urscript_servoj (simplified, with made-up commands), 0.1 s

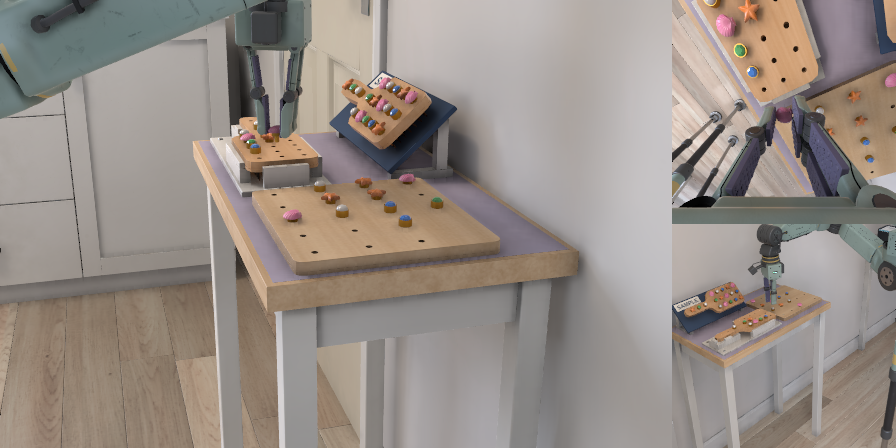R joints 16 110 -83 108 -69 90 26, 574 300 83, -1 0 -100, 92 -39 0, 18. Torso joints 545. Camera 412 -730 317, 21 92 -34, 97 -23 0
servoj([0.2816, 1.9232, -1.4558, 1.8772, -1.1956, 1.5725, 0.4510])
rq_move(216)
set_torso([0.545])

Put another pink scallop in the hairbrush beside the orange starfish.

servoj([0.1410, 1.9291, -1.5024, 1.7515, -1.2113, 1.5685, 0.5532])
rq_move(255)
set_torso([0.543])
